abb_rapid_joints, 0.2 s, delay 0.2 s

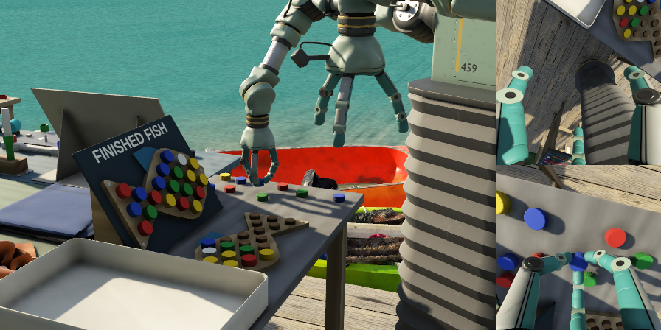R joints 22 98 -78 98 -99 39 69, 196 -616 36, -1 -1 -100, -20 98 0, 23, tips 0 -19 146, 17 10 146, -18 11 146. L joints 100 13 -86 98 -119 117 -44, 453 -7 340, 0 0 -100, 0 -100 0, 142, tips 0 82 147, 71 -41 147, -71 -41 147. Torso joints 478. Base. Camera 1198 739 601, -56 -78 -30, -81 58 -1
T_ROB_R: MoveAbsJ [21.7,97.9,-77.9,97.8,-99.4,39.3,69.2], vmax, fine, tool0;
T_ROB_R: g_MoveTo 23.4;
T_ROB_R: Set_thumb [0.0,-18.9,146.0];
T_ROB_R: Set_index [16.5,9.8,146.1];
T_ROB_R: Set_middle [-18.1,10.6,145.9];
T_ROB_L: MoveAbsJ [99.9,12.9,-85.7,97.5,-118.7,116.8,-43.7], vmax, fine, tool0;
T_ROB_L: g_MoveTo 142.1;
T_ROB_L: Set_thumb [0.0,82.0,146.6];
T_ROB_L: Set_index [71.1,-41.0,146.5];
T_ROB_L: Set_middle [-71.1,-41.1,146.5];
Set_torso [478.2];
Set_base [0.0,0.0,0.0];

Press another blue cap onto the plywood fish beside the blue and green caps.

T_ROB_R: MoveAbsJ [27.5,91.7,-68.9,105.9,-117.8,58.7,68.3], vmax, fine, tool0;
T_ROB_R: g_MoveTo 8.4;
T_ROB_R: Set_thumb [0.0,3.8,132.9];
T_ROB_R: Set_index [-11.8,-6.8,125.8];
T_ROB_R: Set_middle [10.1,-6.3,126.7];
T_ROB_L: MoveAbsJ [99.8,12.8,-85.8,97.4,-118.8,116.7,-43.7], vmax, fine, tool0;
Set_base [0.1,0.0,0.0];
